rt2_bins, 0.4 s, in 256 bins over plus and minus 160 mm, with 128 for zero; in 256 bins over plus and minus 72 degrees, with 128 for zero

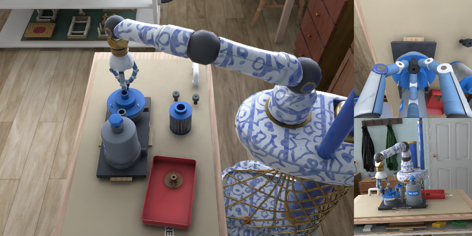R 667 -16 957, 0 0 -100, -96 28 0, 25, tips 0 -19 146, 19 10 146, -17 11 146. Base. Camera 268 817 1874, 14 -60 -78, -97 -23 0

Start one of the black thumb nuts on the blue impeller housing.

0 128 128 131 128 128 148 203 128 126 128 129 129 128 126 129 128 128 128 128
